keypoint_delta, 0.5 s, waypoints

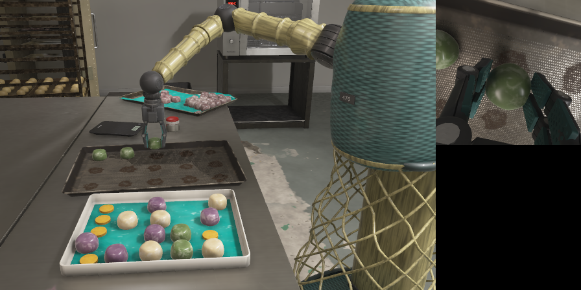R -241 546 1425, 0 100 -1, 100 0 8, 53. Base. Camera 614, 0 37 93, 100 -1 0

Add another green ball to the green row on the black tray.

R500540505503499502494500501 B500500500
